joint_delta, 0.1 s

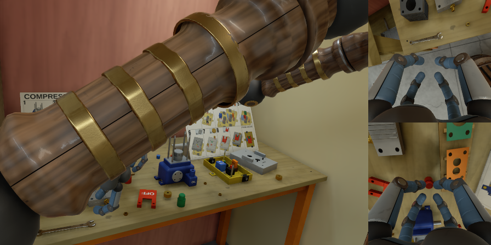R joints -1 57 -68 46 49 -78 104, 799 62 73, 7 0 -100, 50 -86 4, 33, tips 0 -26 179, 26 0 179, 0 26 179, -26 0 179. L joints 87 63 -119 132 -152 80 -19, 531 347 164, 40 9 -91, 27 -96 2, 43, tips 0 31 178, 31 0 179, 0 -31 179, -31 0 179. Torso joints 618. Camera -85 634 601, 69 -66 -29, -66 -74 11

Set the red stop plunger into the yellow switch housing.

R497500501494500503498499t500501500i499500500m500500500r501500500 Lt500500500i500500500m500500500r500500500
